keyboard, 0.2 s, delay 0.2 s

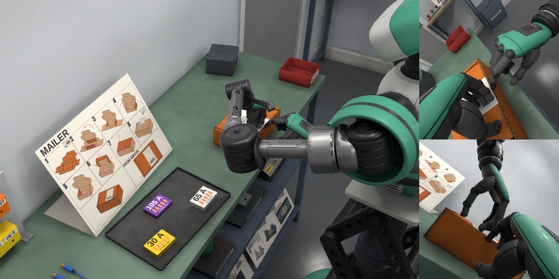R 204 1112 1335, -73 58 36, -51 -82 26, 28, tips 15 17 125, 15 76 125, 7 43 74, -10 40 66, -21 39 59. L 141 1078 1317, -5 100 -5, -57 -7 -82, 35, tips 15 -22 124, 21 -72 125, 4 -72 125, -12 -73 122, -27 -75 109. Base. Camera 2043, 0 65 76, 100 1 0

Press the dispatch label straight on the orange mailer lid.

R> d15 r11 w6 k1 l2 L> f2
